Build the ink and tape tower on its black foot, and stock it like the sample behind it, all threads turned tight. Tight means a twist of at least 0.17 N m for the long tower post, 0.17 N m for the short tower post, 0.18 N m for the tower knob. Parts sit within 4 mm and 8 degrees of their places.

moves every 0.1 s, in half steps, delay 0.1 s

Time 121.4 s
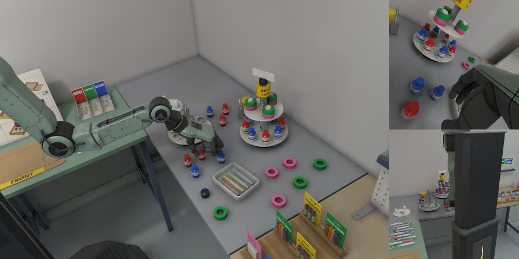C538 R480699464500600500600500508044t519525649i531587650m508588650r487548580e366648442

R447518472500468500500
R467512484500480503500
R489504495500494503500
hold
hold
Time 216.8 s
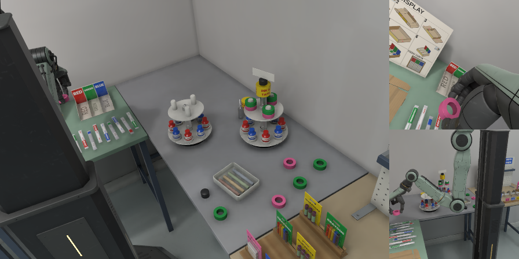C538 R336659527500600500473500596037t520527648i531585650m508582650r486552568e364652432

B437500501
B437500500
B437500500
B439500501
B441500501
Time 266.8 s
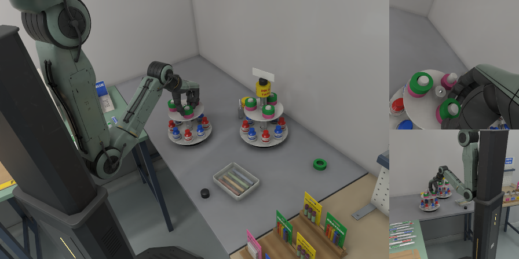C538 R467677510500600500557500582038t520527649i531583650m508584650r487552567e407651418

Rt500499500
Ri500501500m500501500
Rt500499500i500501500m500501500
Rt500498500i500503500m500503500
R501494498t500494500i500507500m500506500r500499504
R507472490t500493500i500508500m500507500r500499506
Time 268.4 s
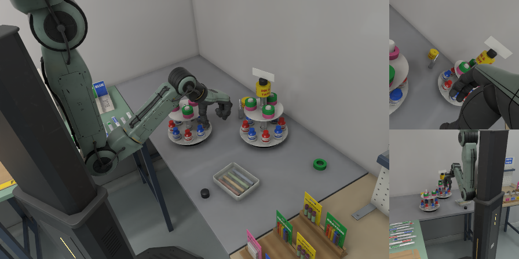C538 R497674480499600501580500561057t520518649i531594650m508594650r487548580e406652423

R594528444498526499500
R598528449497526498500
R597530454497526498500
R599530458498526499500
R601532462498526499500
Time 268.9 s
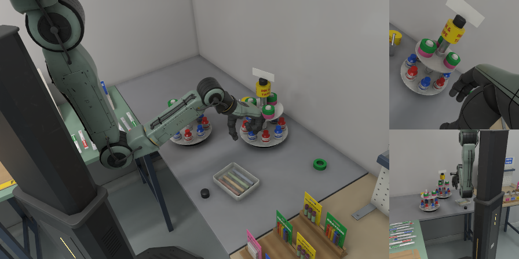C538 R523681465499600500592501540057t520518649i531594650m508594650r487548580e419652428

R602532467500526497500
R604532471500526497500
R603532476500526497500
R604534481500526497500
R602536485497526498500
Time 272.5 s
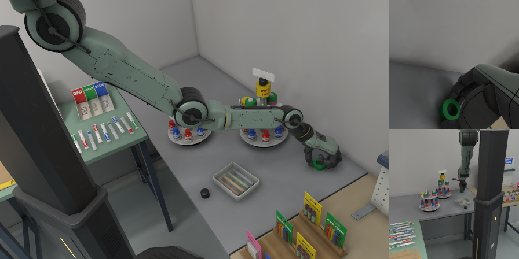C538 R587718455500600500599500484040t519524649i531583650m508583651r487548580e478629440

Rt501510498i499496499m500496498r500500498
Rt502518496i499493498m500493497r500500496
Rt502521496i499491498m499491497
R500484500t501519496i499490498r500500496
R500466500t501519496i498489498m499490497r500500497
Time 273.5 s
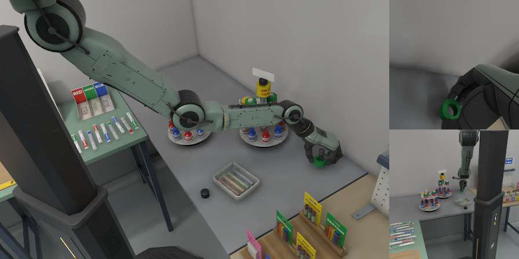C538 R587713455500600500599500484037t519526648i531582650m508582650r487549571e475631439

R500498500r500501497
hold
R500498500
Rr499501499
hold
hold
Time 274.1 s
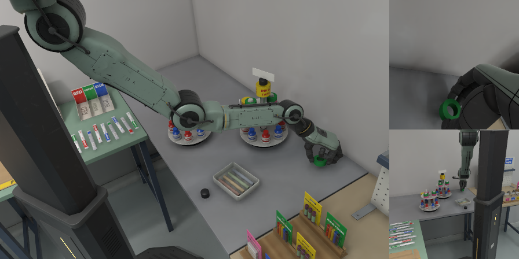C538 R587713455500600500599500484037t519526648i531582650m508582650r486551567e475631439

R500496500
R500484500e502486501
R500470500e502468501
R500464500e502460501
R498472499e502468501
R498484499e500482500
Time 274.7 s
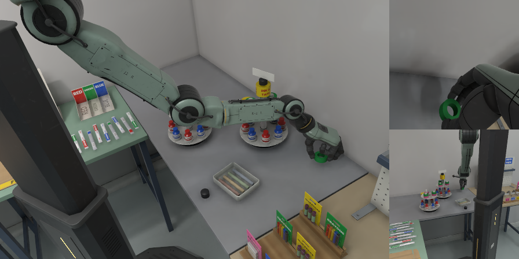C538 R587707455500600500599500484037t519526648i531582650m508582650r486551567e476625439

Re500496500
hold
hold
hold
R487476501498496499500
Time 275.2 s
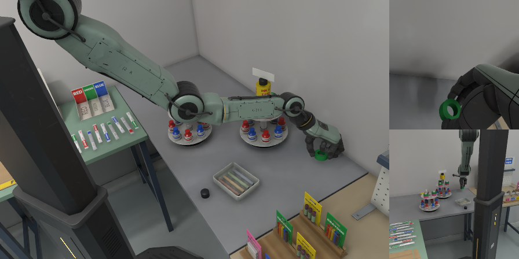C538 R587705455500600500599500484037t519526648i531582650m508582650r486551567e475623439

R474454501498492499500
R459448505500486500500
R447452506502480501500
R438456507499478502500
R427458512499474502500
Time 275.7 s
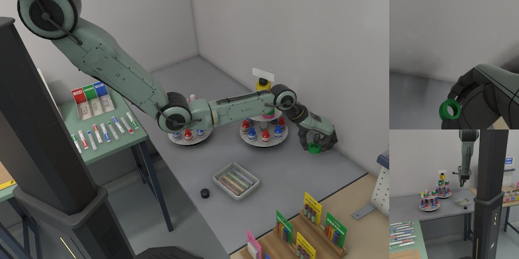C538 R579695456501600500600499494037t519526648i531582650m508582650r486551567e464631437

R418458518502472501500
R409458521502470501500
R405458526500468503500
R403462532500466503500
R406464536500468503500
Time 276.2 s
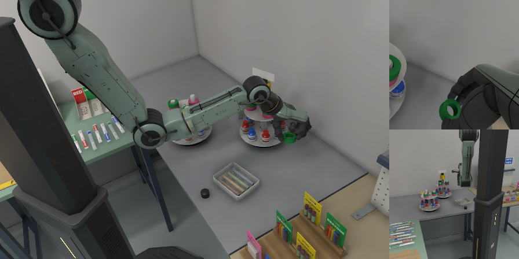C538 R556683461501600500598499520037t519526648i531582650m508582650r486551567e444640433

R408466540500468503500
R408468542500468503500
R409470545500468503500
R409470551500468503500
R412472555500468503500
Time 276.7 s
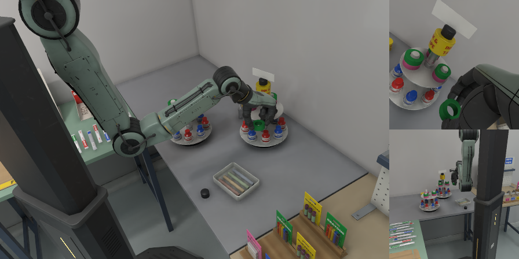C538 R531674472501600500588499548037t519526648i531582650m508582650r486551567e428644431

R414474559500466503500
R417474561502466501500
R417476564502468501500
R419478568500468503500
R422480572500468503500
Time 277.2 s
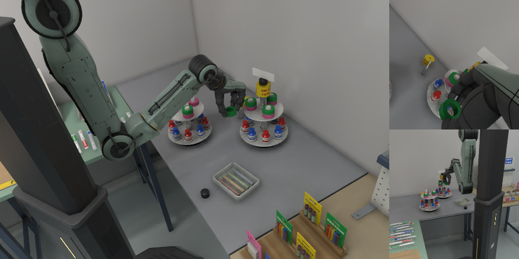C538 R507667488501600500569500572037t519526648i531582650m508582650r486551567e419644429

R426482575502468501500
R428484576502468501500
R432488582500468503500
R434492585500468503500
R437500588502468501500
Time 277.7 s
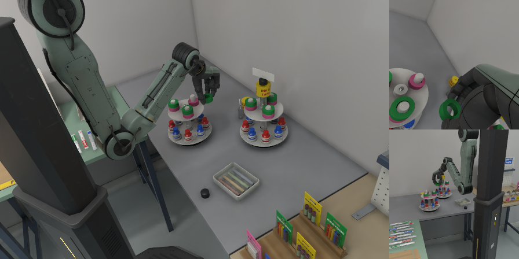C538 R485662510501600499542501591037t519526648i531582650m508582650r486551567e420644432

R443508590502468501500
R454524578502470501500
R468540558502474501500
R484534533502484501500
R495514514
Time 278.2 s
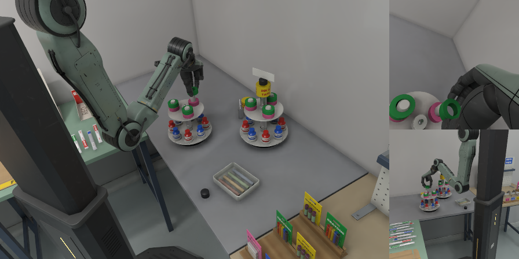C538 R474667529501600499518501598037t519526648i531582650m508582650r486551567e423644438

R500502503
R500500500502500501500
Rt500519496i499489497
hold
hold
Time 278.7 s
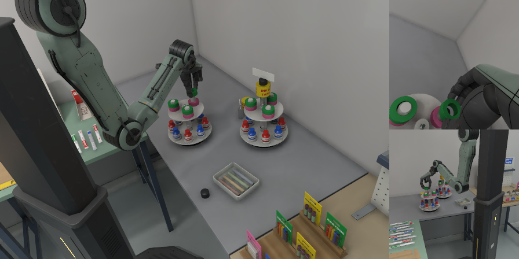C538 R473669531500600500516500599037t519526648i531582650m508582650r486551567e423644438

hold
R500502500
hold
hold
R499516502
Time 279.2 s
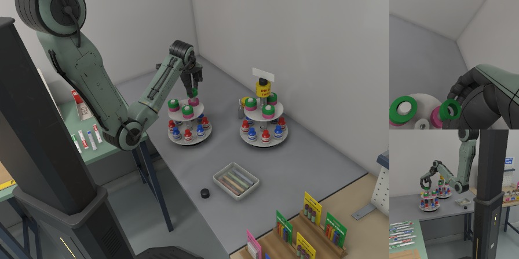C538 R473669531500600500516500599037t518526648i531582650m508582650r486551567e423644438

R496534502
R497536500t503519496
R500528500
R500514500
R500504500
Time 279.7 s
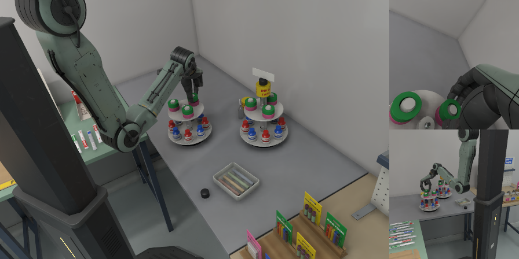C538 R473676531500600500516500599037t518526648i531582650m508582650r486551567e422644436

hold
hold
Rt501510499i499495499m500496499
Rt499500500i500499500m500499500
Rt500499500i500501500m500501500
hold
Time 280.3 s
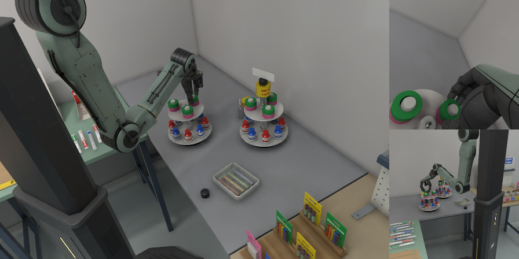C538 R473677531500600500516500599039t518525649i531582650m508582650r486551567e422644436

Ri500501500m500501500
Rt501500500i500501500m500501500
R500498500t500496500i500506500m500506500r500500501
R500494500t501492499i499511499m500511499r500498506
R506470502t501495500i499508500m500508500r501497508
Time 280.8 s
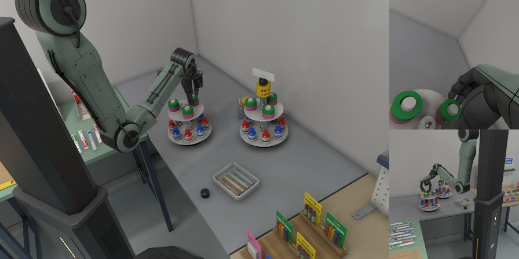C538 R473676531500600500516500599051t519520649i531589650m508590650r486551569e422644436

R519450504500502500500t501499500i499503500m500503500r501497508
R553468511500512500500t500502500r500499506
R587500523500522500500t500502500i500499500r500500504
R600526525500528500500
R600536525500530500500
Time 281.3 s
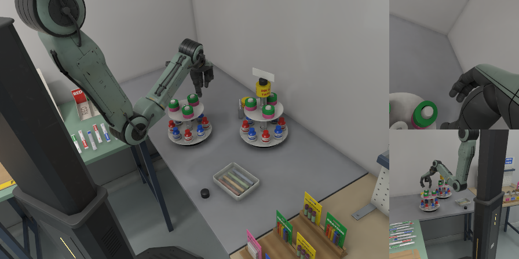C538 R486671534500600500527500596054t520519648i531592650m508593650r486548579e428642443

R597542523500530500500r500500501
R594546523501528498500
R594550520500530497500
R591550521500530497500
R579548520501526496500
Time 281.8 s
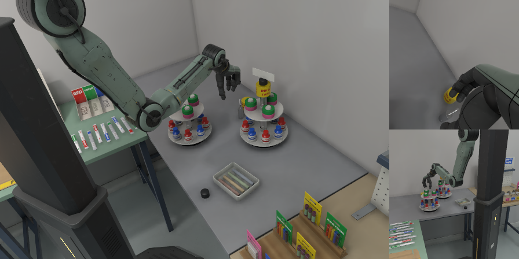C538 R515685541499600499555501584054t520520649i531592650m508593650r487548580e442637454

R563542515502522497500
R534526507
R510508503
hold
hold
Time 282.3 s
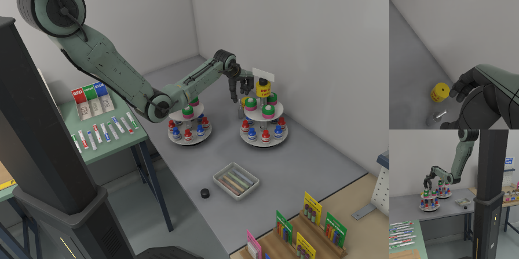C538 R524690543499600500562500578054t520520649i531592650m508593650r487548580e447634458

hold
hold
R499524502t500503500i500496500m500496500
R499548504t500505500i500495500m500495500
R499554504500502500500i500494500m500495500
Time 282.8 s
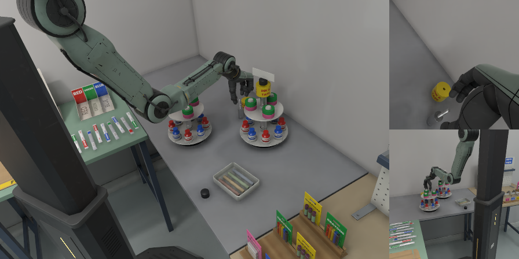C538 R524694543500600500562500578050t520521649i531590650m508590650r487548580e447634458

R500548503t500504500m500496500
R500546500t500501500m500499500
R500542497t500507499i500496499m500496499r500500498
R500534497t500501500i500500499m500499500r500501500
R498526499t500503500i500499500m500498500r500500499
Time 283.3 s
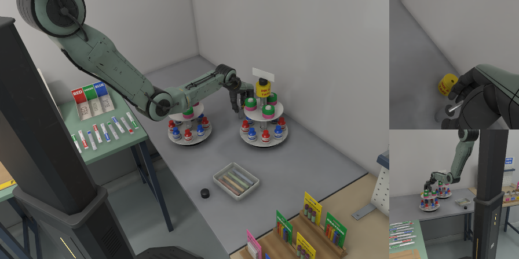C538 R524707544500600500563500578037t520528648i531583650m508585649r487548579e448633459

R500514500t500498501i500502501m500501501r500500501
Rm500501500
Ri500501500
hold
Rt500503500i500497500m500498500
Rt500506500i500495500m500495500
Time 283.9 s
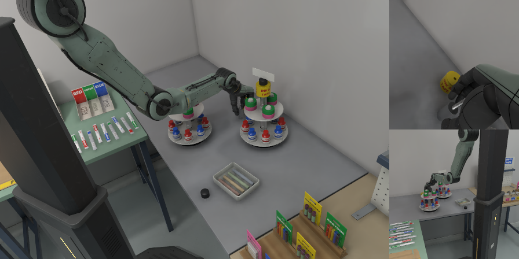C538 R524709544500600500563500578040t520526649i531585650m508585650r487548580e448633459

Rt500506500i500495500
Rt500506500i500494500m500495500
Rt500505500i500495500m500495500
Rt500505500i500494500m500495500
Rt500505500i500494500m500495500
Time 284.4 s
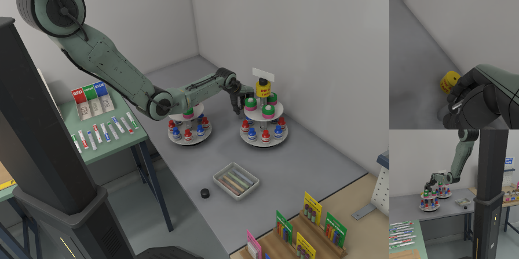C538 R524709544500600500563500578023t520535649i531576650m508577650r487548580e448633459

Rt500501500i500494500m500495500
Ri500500499m500495500
Rt500500499m500495500
Rt500508498i499495499m500499499
Rt501518495i499490498m500495497r500500497
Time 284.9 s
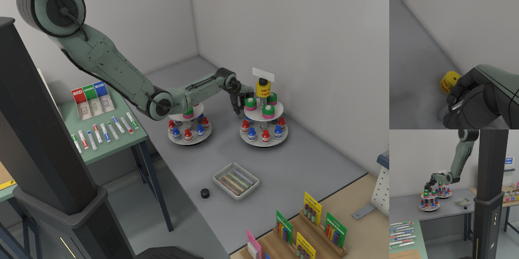C538 R524709544500600500563500578019t520535649i531574650m508571650r487548580e448633459

R500496500t502523493i498488497m500493496r500500496
R499468502t502521494
R495440504500496500500m499492496r500500497
R490434507500484500500t502521493i498488496m499491496r500500497
R484444508500470500500t503524492i498486495m499490495r500500497
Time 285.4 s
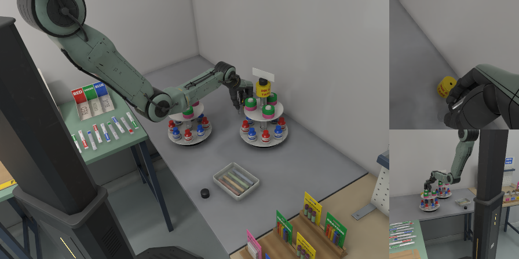C538 R523699544500600500559500581015t519538649i531573650m508572649r487549574e447634458

R485450511500464500500t503526491i498485495m500489495r500501497
R483454513499462502500t504527491i497484495r500501497
R481456513499462502500r500501497
R479456512500462500500i496484494r500501497
R479456512500462500500
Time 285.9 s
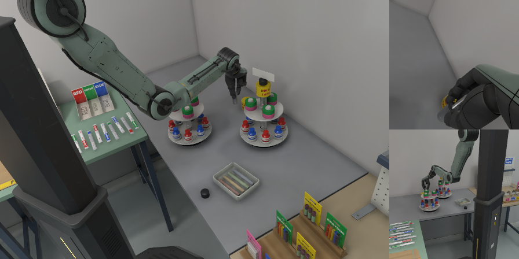C538 R518688547501600500531500595015t519539649i532573651m508571649r487550570e449633459

R478456514500464503500
R480458515500464503500r500501499
R478458516500462500500
R477458515500462500500
R477456515500464503500
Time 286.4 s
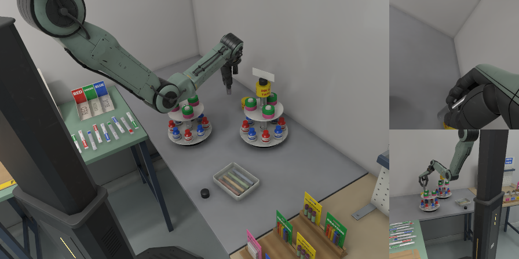C538 R512677551501600500496500600015t519538649i531573651m508571649r487551568e454629463

R475458514500464503500
R477458515499462502500
R477460515499462502500
R476460517500464500500
R474460516500464500500
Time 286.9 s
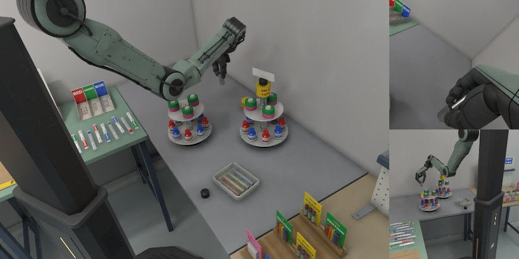C538 R505666555501600500462500592015t519538649i531573651m508571649r487551568e460623470

R471460516499464502500
R473462517499464502500
R474468516499466502500
R486480510500480500500
R496492502502494501500
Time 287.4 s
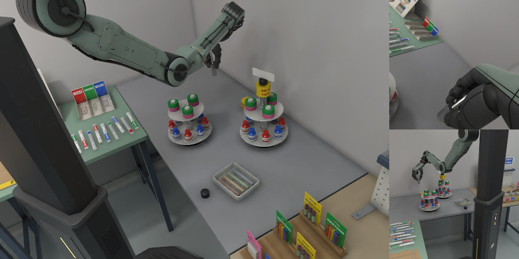C538 R498656560501600500434501575015t519539649i531573651m508571649r487551568e464615479

hold
R500500500499500502500
R500500500i497483494
hold
hold
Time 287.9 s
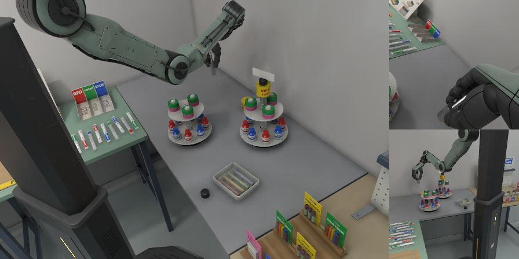C538 R498656560500600500433500575015t519539649i532572651m508571649r487551568e464614480

B494500500
B482500500
B469500500
Rt505526491i496482493 B459500500
B452500500
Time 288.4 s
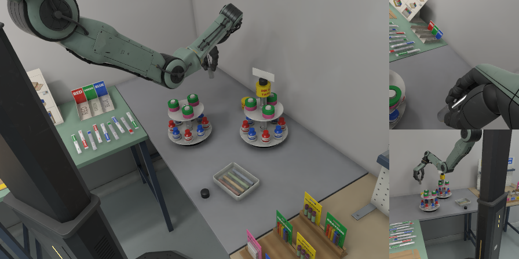C538 R494657552499600499433500575015t519539649i532572651m508571649r487551568e461614473

B447500500
B446500500
B447500500
B451500499
B458500499
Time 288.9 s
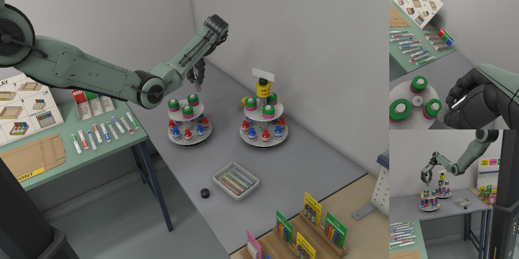C538 R479656527500600500434500575015t520538649i532572651m508571649r487551568e446614449

B468500500
R502502504500500500500 B479500500
hold
Rm499490496
hold
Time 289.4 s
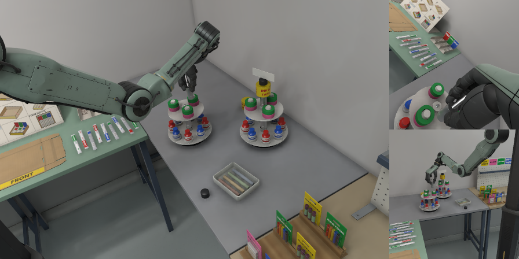C538 R473655515500600500434500575015t520538649i532572651m508571649r487551568e439615435

hold
hold
hold
hold
hold
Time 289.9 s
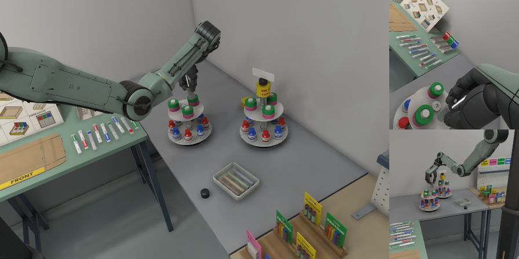C538 R473655516500600500434500575014t520538649i531572651m507571649r487551568e439614436

hold
hold
R485496507500494500500i496481492m500491496
R471496516500484500500
R472502519500474500500
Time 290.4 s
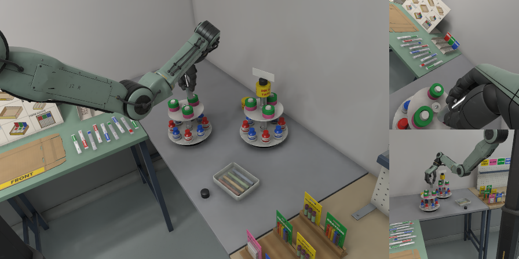C538 R471655517500600500431500572014t519538649i531572650m507571649r487551568e439614436

R480506515500468500500
R483508513500466500500
R485508511500466500500
R486510510500464500500
R489512509500466500500
